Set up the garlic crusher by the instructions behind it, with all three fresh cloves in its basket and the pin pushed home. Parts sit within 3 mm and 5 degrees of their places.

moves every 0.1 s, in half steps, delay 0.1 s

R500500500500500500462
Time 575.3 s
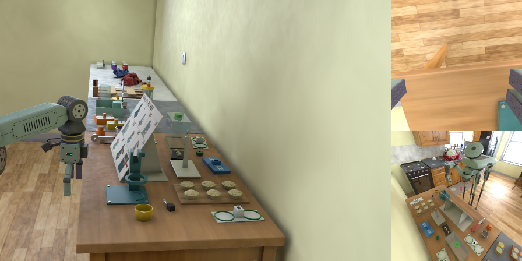C516 R414641555500600500490500599120e351600493

R517498503502498494500
R541498507501496487500
R568496512502494478500
R589494513503494469500e529510502
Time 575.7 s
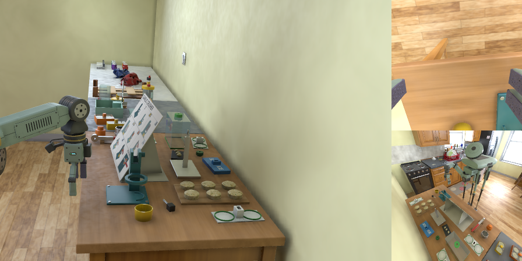C516 R420641556506600501488500599119e353601493

R598494517505492463500e528514501
R601494516505492463500
R603494518506492464500
R600492518508492465500
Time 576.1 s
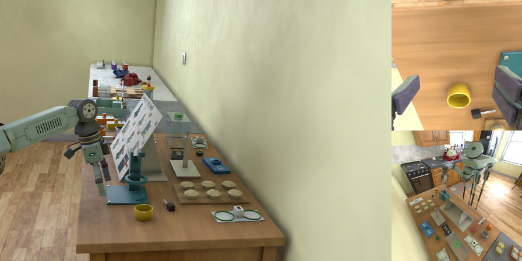C516 R440639559530595505483500598089e360603494

R586494514506492468500
R564496512504494474500
R536496506503498483500
R515498502
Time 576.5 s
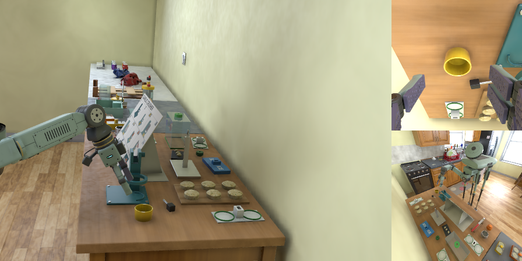C516 R456638562547588510478500598082e366609494

hold
hold
R502504501
R511522502
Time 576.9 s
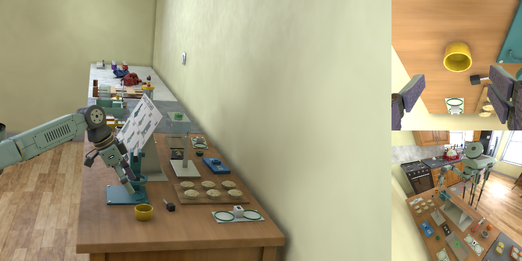C516 R457638562549587511478500598082e366609494

R522544507
R532562509
R539572510
R532564509
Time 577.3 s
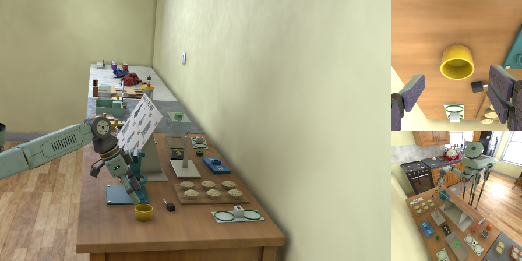C516 R463648563549587511478500598082e369613494

R526552507
R522540507
R518532505
R511520502
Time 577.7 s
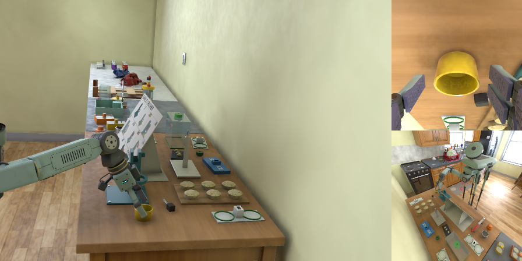C516 R468659565549587511478500598082e374618495

hold
hold
R500498500500500500470
hold
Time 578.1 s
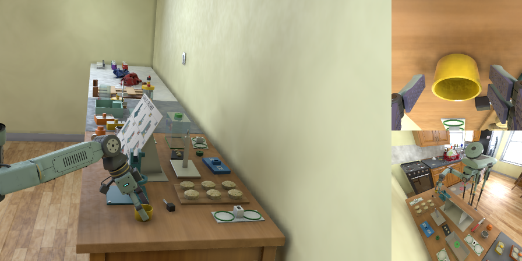C516 R469661565549587511478500598082e375619495

hold
hold
hold
hold
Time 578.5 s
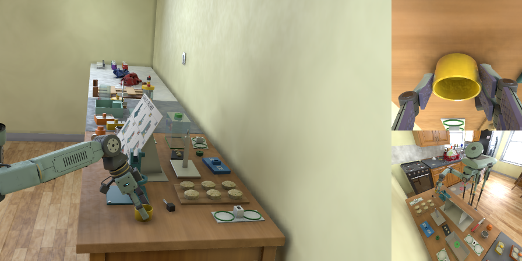C516 R469660565549587511478500598056e375619495

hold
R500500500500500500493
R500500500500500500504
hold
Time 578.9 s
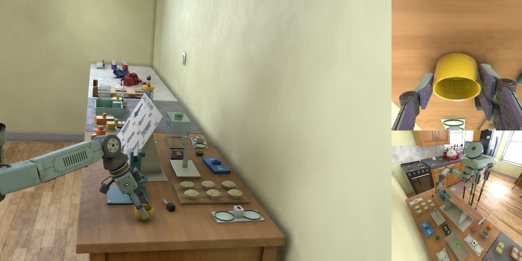C516 R469660565549587511478500598056e375619495

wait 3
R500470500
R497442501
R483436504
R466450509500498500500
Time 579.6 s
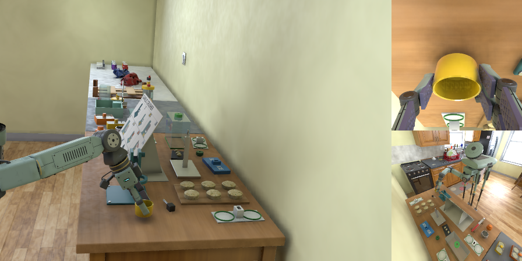C516 R469654565549587511478500598056e375616496

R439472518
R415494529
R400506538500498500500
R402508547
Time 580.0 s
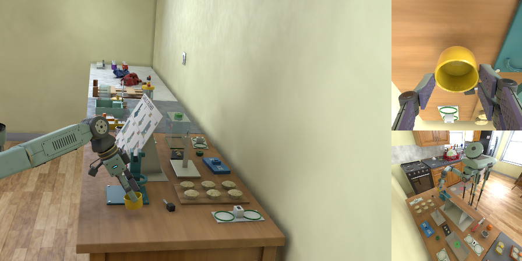C516 R457648569549586511477500597057e369612494

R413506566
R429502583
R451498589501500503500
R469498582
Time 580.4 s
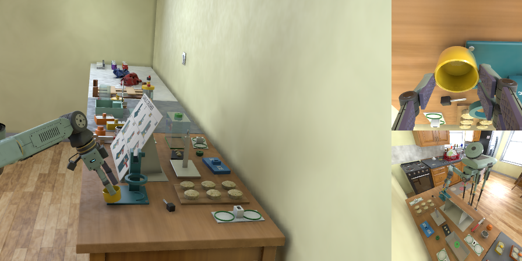C516 R439649582549586511477500597057e367607495

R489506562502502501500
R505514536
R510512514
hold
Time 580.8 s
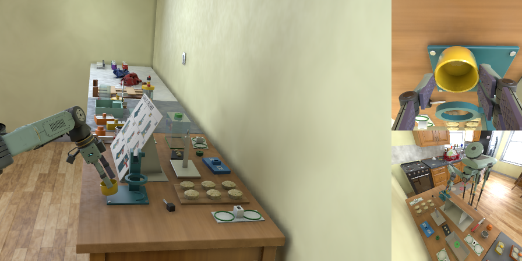C516 R435650595549587511478500598056e378601502

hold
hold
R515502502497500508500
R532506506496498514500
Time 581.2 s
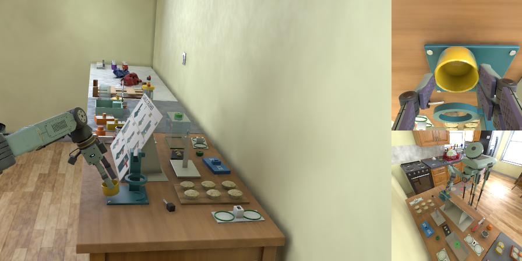C516 R436651595549587511478500598056e378601502

R544506509495498518500
R542508508495500518500e551512528
R532512506496500514500e547526523
R519516503496500510500e535530512
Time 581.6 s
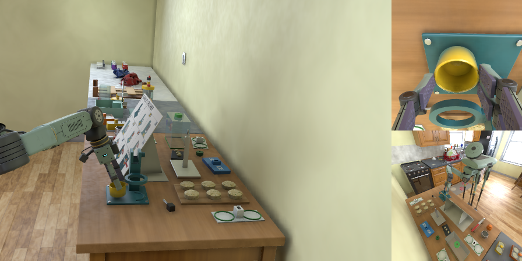C516 R444652597537592509477500597056e387601507

R509512501
hold
hold
R500502500500500500510
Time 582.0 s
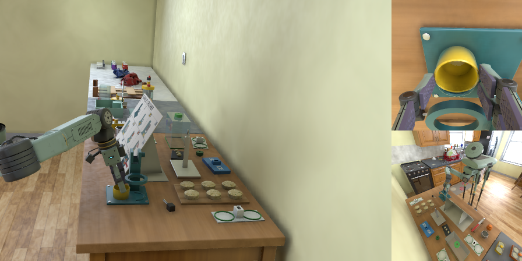C516 R446654597534594507477501597056e392605509

R500502500500500500508
hold
hold
hold
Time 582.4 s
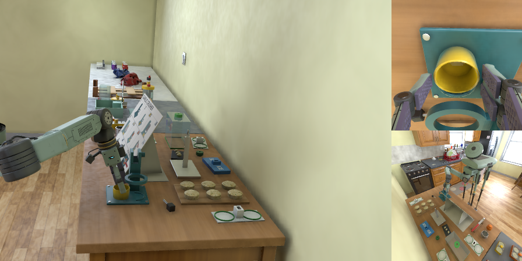C516 R446654597533594507477501597065e392605509

hold
R480502494
R461506490
R460506489502494497500
R470508491503488492500
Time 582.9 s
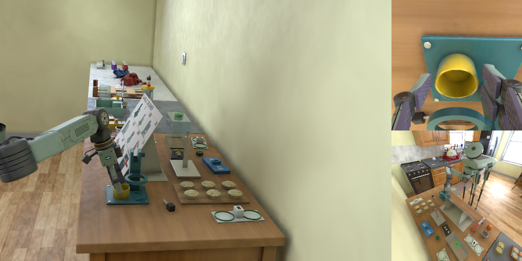C516 R442655596534594507477501597065e390605508

R481508493504484490500
R483508494505480489500
R487508494506478487500
R488510493506478487500
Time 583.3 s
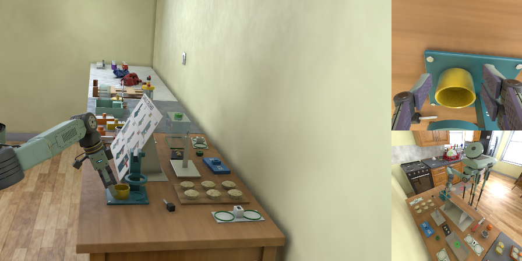C516 R437657594539591514466500594065e383610501

R490508494505480489500
R492506495505484492500
R495504497503492495500
hold
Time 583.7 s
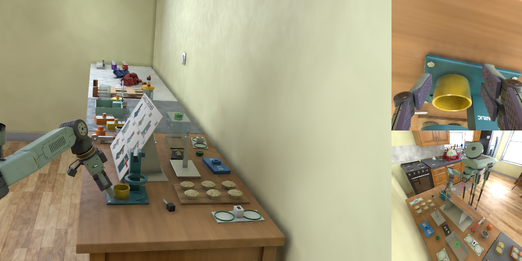C516 R435658593544587523453500588065e376618496

R500500500500500500500
R500500500500500500475
hold
hold
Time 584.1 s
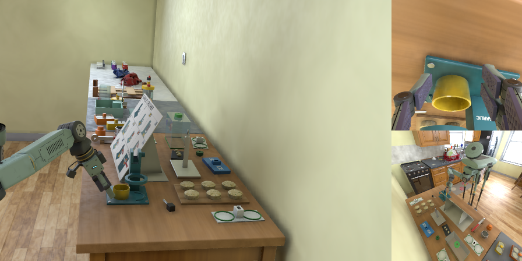C516 R435658593544586524452500588063e375619495

hold
hold
hold
R502500501
